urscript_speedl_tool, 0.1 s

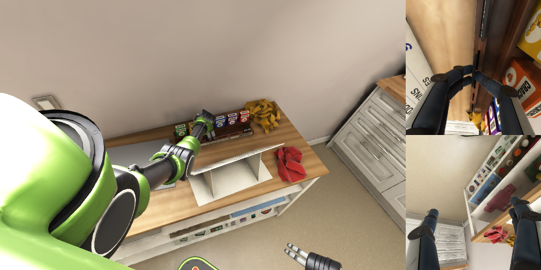R 381 853 80, 3 93 36, -84 -18 52, 126, tips 0 -75 146, 12 74 147, -12 74 147. L 47 897 692, 23 97 3, -26 3 97, 0, tips 0 9 145, 12 -7 146, -12 -7 146. Base. Head 32 52. Camera 975, 0 79 61, 100 0 0

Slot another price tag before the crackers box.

speedl(in_tool([0.000, 0.000, 0.000, 0.00, 0.00, 0.00]), a=5) # right
rq_move(0) # right
set_thumb([0.000, 0.000, 0.000]) # right
set_index([0.000, 0.000, 0.000]) # right
set_middle([0.000, 0.000, 0.000]) # right
speedl(in_tool([0.001, 0.024, 0.007, 0.09, 0.02, -0.02]), a=5) # left
rq_move(254) # left
set_thumb([0.000, 0.000, 0.000]) # left
set_index([0.000, 0.000, 0.000]) # left
set_middle([0.000, 0.000, 0.000]) # left
set_base([0.000, 0.000, 0.00])
set_head([0.00, 0.00])
